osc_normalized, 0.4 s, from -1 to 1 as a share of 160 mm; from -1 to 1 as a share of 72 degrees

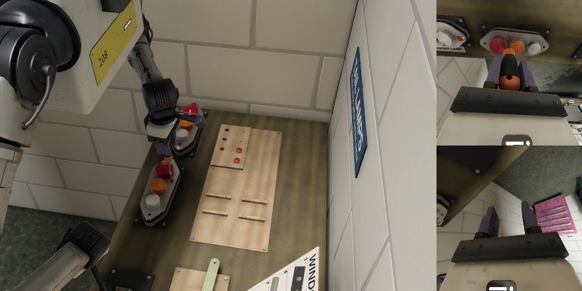R -6 -209 116, -38 23 -90, -51 -86 0, 44. L 105 135 194, 0 1 -100, -10 -99 -1, 31. Camera 423 -656 1010, -15 70 -70, 98 20 -1

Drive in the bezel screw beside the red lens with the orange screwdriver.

[0.000, 0.000, 0.000, 0.000, 0.000, 0.000, 0.06, 0.003, 0.001, -0.006, 0.000, 0.000, 0.000, 0.99]
